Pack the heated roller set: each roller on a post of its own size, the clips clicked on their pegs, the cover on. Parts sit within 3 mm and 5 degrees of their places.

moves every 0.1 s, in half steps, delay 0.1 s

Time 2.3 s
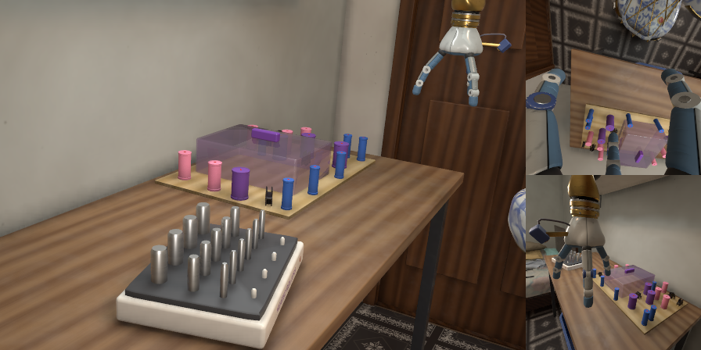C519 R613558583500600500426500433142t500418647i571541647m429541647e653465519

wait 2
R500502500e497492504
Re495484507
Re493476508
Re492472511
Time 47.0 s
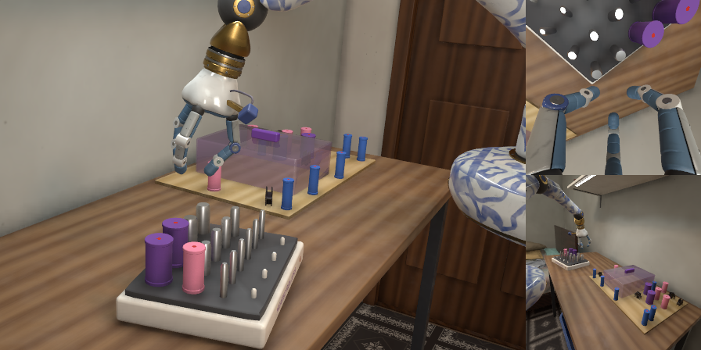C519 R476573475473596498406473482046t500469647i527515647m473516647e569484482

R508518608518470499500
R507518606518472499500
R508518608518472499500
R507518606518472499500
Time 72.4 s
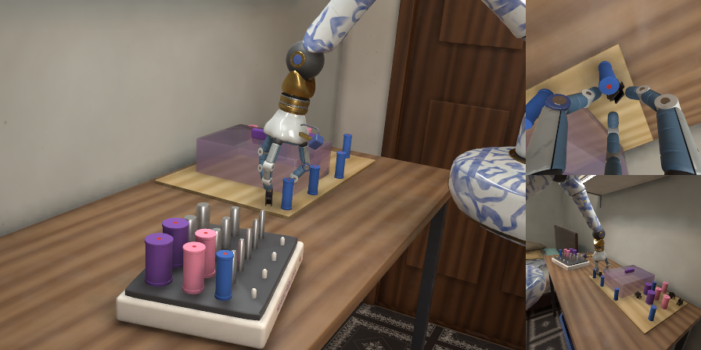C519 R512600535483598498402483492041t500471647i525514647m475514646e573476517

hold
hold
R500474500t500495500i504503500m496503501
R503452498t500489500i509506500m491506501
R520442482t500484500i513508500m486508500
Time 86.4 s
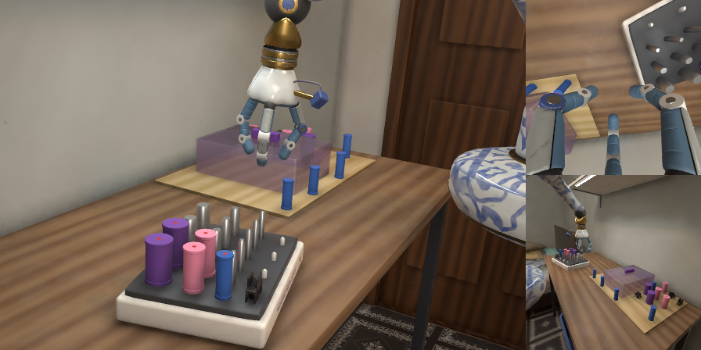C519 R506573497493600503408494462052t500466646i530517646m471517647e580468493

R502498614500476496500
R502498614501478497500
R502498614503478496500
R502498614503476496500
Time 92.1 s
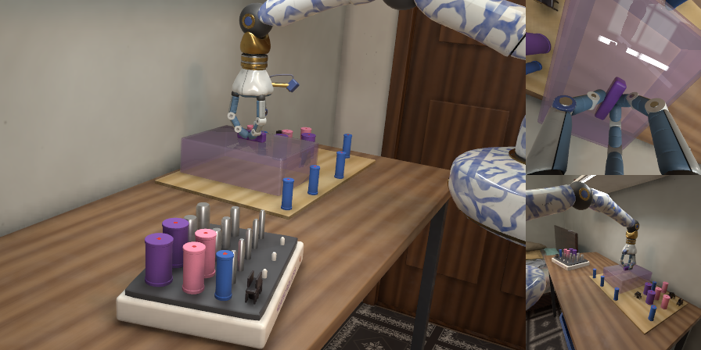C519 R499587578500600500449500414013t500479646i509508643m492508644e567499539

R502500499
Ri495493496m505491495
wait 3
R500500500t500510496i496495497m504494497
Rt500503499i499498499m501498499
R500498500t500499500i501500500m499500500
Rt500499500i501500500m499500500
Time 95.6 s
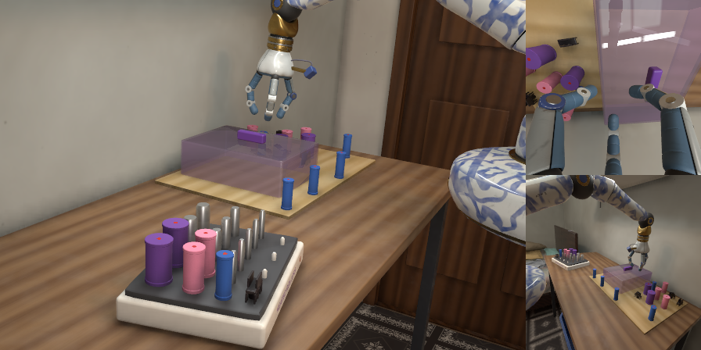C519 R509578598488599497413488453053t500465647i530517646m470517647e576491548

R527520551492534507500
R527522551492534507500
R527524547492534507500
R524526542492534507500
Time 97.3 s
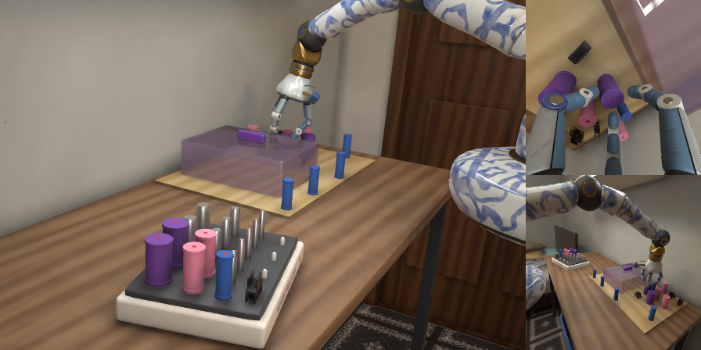C519 R519596616477597495403477505046t500469647i528516647m474515647e580501560

R500518500t500505500i495497500m505497500
Rt500505500i494497500m505497500
Rt500505500i495497500m505497500
Rt500502499i497498499m503498499
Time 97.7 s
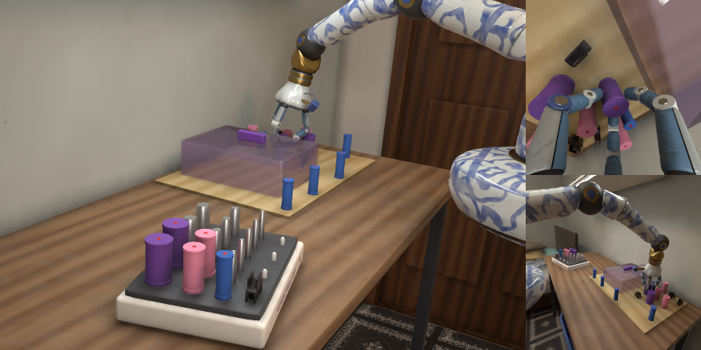C519 R519599616476597495403477505036t500474647i523513647m478513647e580504561

Rt500506497i492495496m508495496
Rt500510495i487492493m513492493
Rt500512496i485492493m514492493
Rt500511496
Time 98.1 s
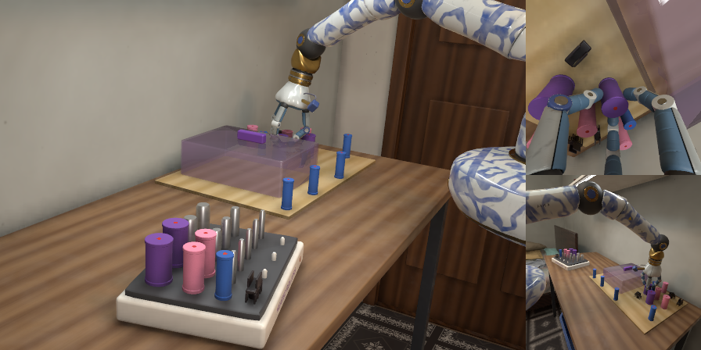C519 R519599616476597495403477505034t500474646i522512647m479512646e580504561

R500496500i487493494
R501486497
R499470494i487492494
R499444489499502498500
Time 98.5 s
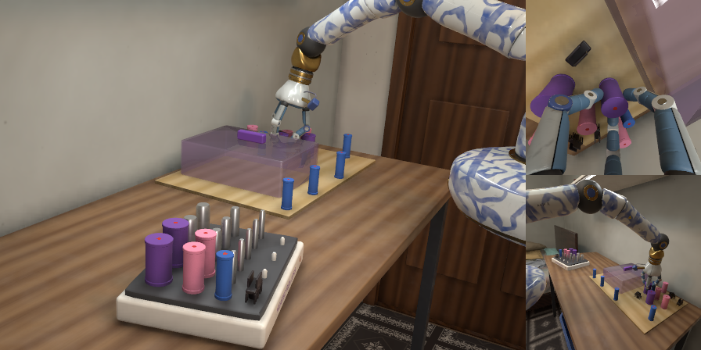C519 R519597616476597495403477505033t500475646i521512646m479511646e580503561

R496418484499506498500
R495402475499510498500
R494396464500510500500
R487410441499510498500
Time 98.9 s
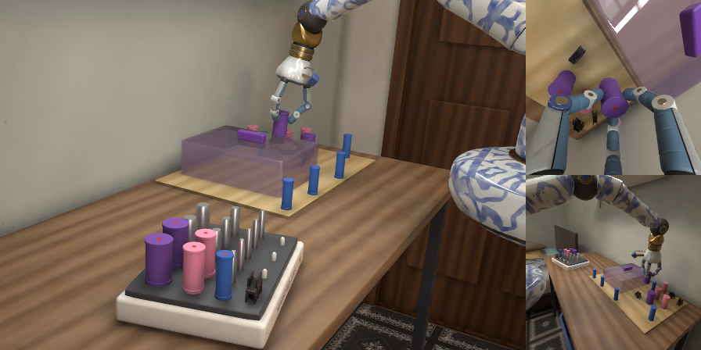C519 R518583613477597496403477509033t500475646i521512646m479511646e581493556

R479432418499508498500
R473458398499508498500
R473476391499510498500
R471490388499510498500
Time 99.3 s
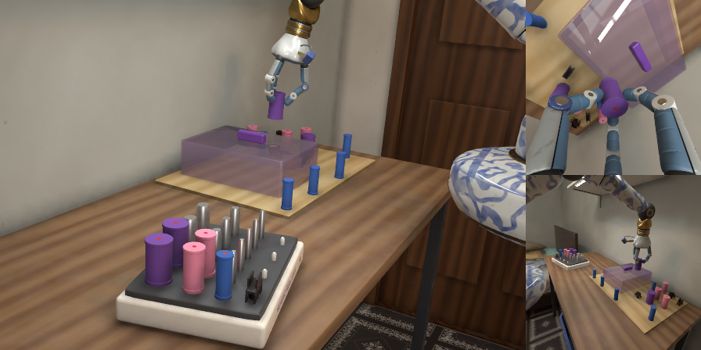C519 R513568594477597498404478516033t500475646i521512646m479511646e582479544

R471496388499508498500e491468431
R471500388497508499500e491474431
R473500387497510499500
R471500388499510498500
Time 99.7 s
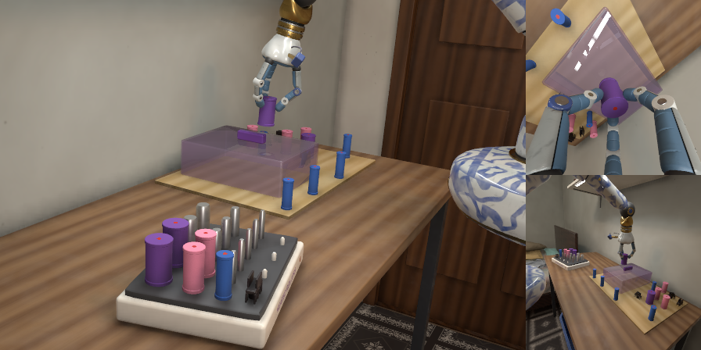C519 R507567571477597499405478523033t500475646i521512646m479511646e581471530

R471500388499508498500m514494494
R471502388499508498500
R473502387499508498500
R472502385500510500500
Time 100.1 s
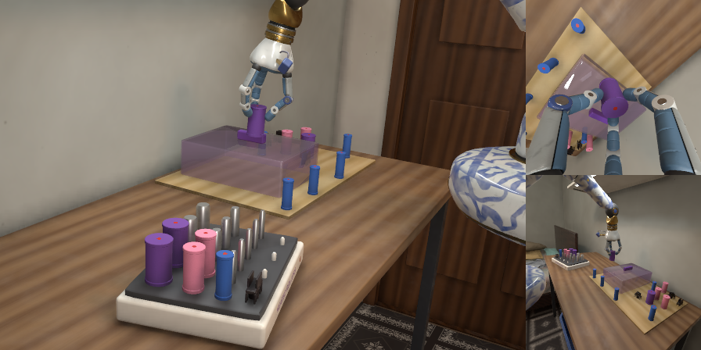C519 R501568548478598500406479529033t500475646i521512646m479512646e580468517

R471500388500510500500
R471500388500508500500
R471500388500508500500
R471502388500510500500
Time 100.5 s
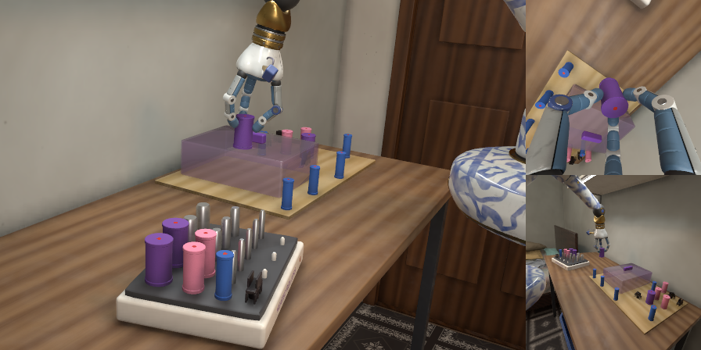C519 R495568524479598502409479535033t500475646i521512646m479512646e578468504

R473502387498510501500
R472500385498508501500
R471500388500508500500e489528435
R471502388500508500500
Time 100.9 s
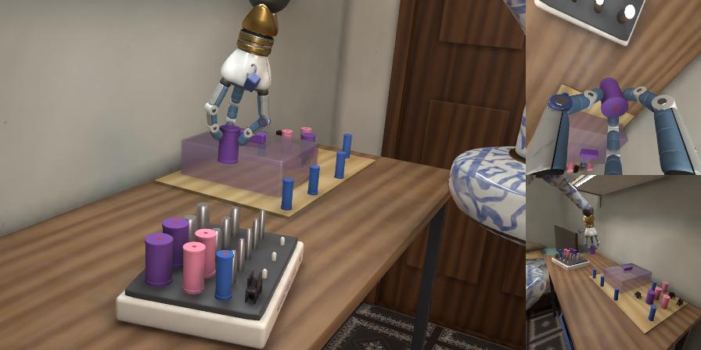C519 R489568501479598503411480541033t500475646i521512646m479512646e576472492

R472504385500508500500
R473504387500510500500i488492495
R472506389500510500500
R474510397498508501500
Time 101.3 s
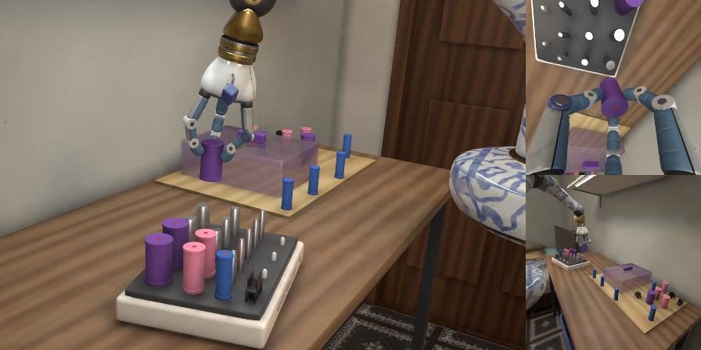C519 R483569480480598505414480546033t500475646i522512646m479512646e573480479

R478514409498508501500
R483514434499508503500
R488512454
R494506478500502500500
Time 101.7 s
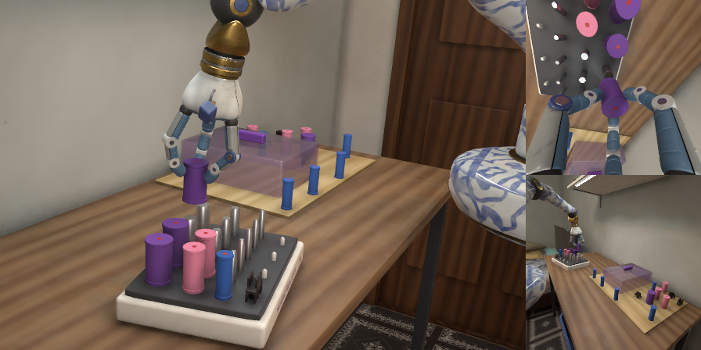C519 R478572461480598506417480552033t500475646i522512646m480512646e570491471

hold
hold
R500498500
hold
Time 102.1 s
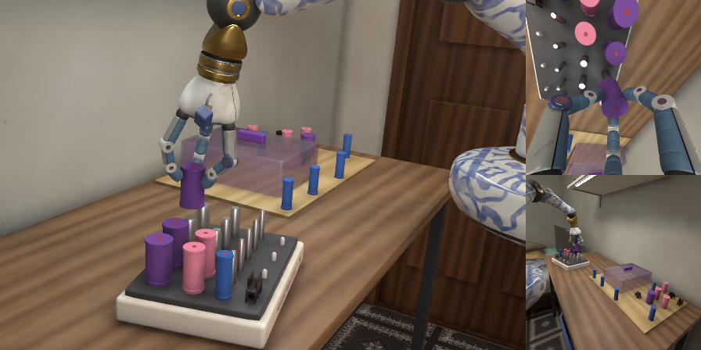C519 R478573459480598506417480553033t500475646i522512646m480512646e569493470

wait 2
R497510499
R496520497
R497526499502500499500
R500526500
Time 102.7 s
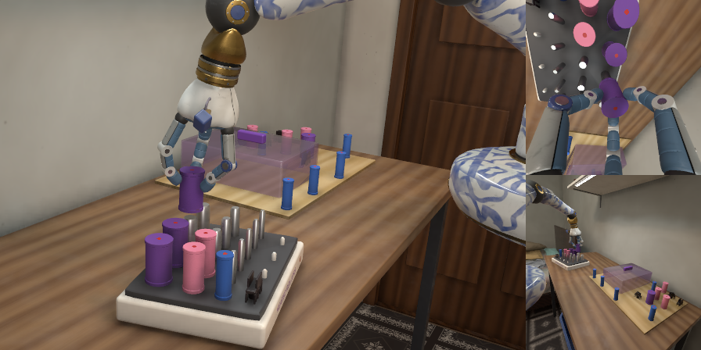C519 R477575458480598506417480553033t500475646i522512646m480512646e568495470

R500532500
R500540500
R500546500
R500544500
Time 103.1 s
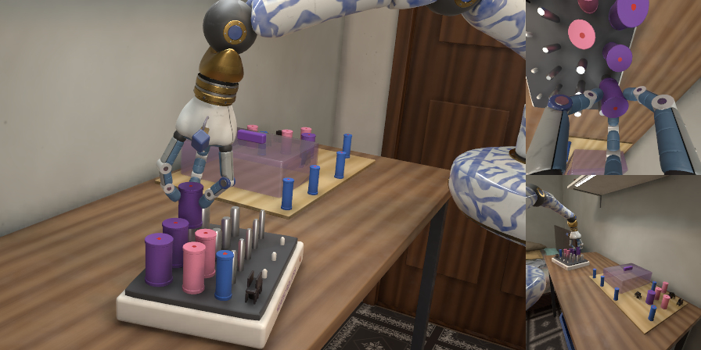C519 R477580458481598507417480552033t500475646i522512646m480512646e567498469

R500534500
R500524500
R500512500
hold
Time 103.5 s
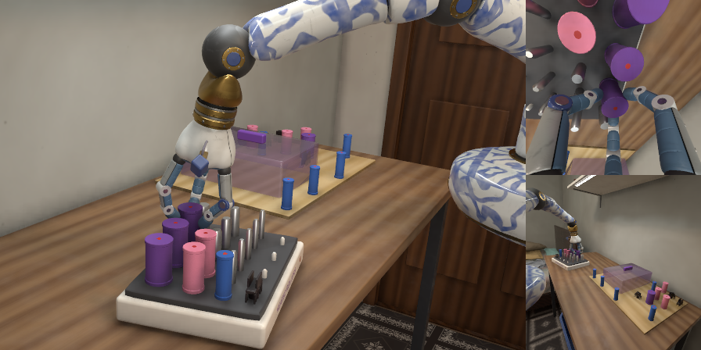C519 R477589458481598507417480552033t500475646i522512646m480512646e566502469

hold
R500500500t500506498i493496497m507496497
R500498500t500499500i499500500m500499500
Ri501500500m499500500
R500498500t500498500i501500500m499501500
R500496500t500498500i502501500m499501500
R500492500t500497500i502501500m498502500
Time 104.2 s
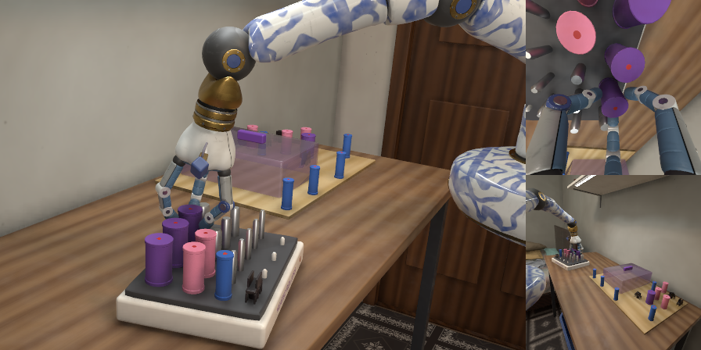C519 R477589458481598507417480552037t500473647i523513647m478512647e566502469

R500484500t500492500i507504500m492505500
R501474502t500494500
R503456505500502500500
R505442513497504499500i502502500
